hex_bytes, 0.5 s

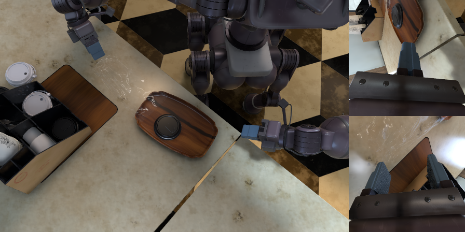R -207 881 588, 38 80 -46, 40 -59 -70, 68. L 273 900 327, -84 46 28, 45 89 -13, 0. Camera 1760, 5 92 38, 100 -6 0

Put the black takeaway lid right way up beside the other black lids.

8AB9D496A81B6B9C640008008007FF800800800FFF
